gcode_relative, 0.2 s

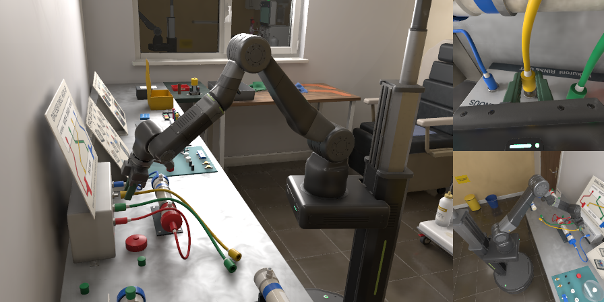R 724 100 90, 38 -16 -91, -22 94 -26, 22. Base. Camera 489 1223 663, -6 -93 -36, -100 5 3

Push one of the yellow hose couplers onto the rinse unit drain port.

G91 G1 X5.0 Y1.5 Z0.1 A0.0 B0.0 C0.0 S0.2
